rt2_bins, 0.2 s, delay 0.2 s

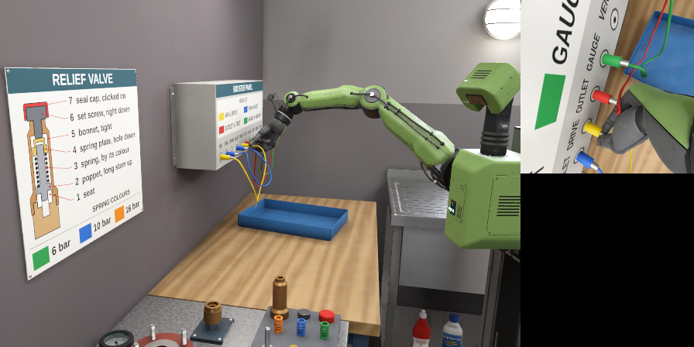R 658 -449 341, 69 64 -34, 7 -53 -85, 0, tips 16 36 125, 17 54 123, 7 45 62, -10 43 56. Base. Camera 685 1146 599, -4 -98 -22, -100 3 1

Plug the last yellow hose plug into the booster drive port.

0 128 127 128 128 128 128 218 127 117 130 127 138 130 129 128 131 128 128 130 128 128 128
